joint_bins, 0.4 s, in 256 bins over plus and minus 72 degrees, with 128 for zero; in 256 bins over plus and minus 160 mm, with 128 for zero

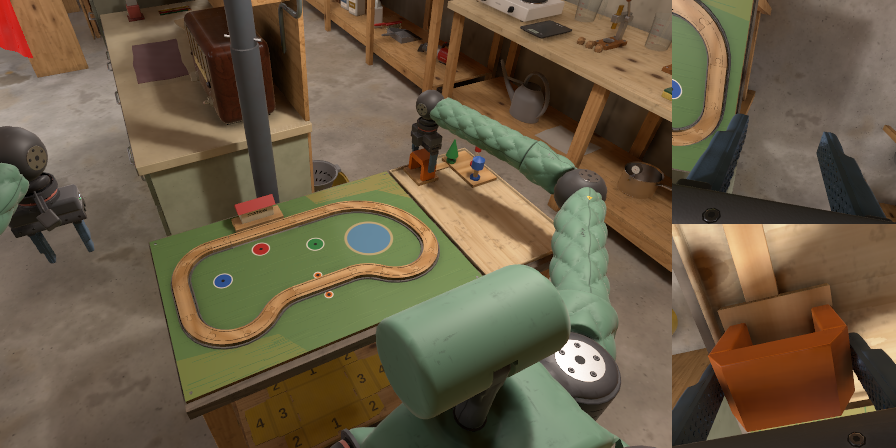R joints 90 52 -85 71 88 -95 -71, 926 -513 65, 0 0 -100, -100 -1 0, 89. L joints 149 68 -123 107 116 -106 37, 620 479 365, 0 0 -100, -1 100 0, 54. Torso joints 444. Base. Camera -121 265 965, 67 -29 -68, -41 -91 -2

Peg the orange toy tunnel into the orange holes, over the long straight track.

129 128 129 128 128 127 128 172 128 128 128 128 128 128 128 126 128 128 128 128
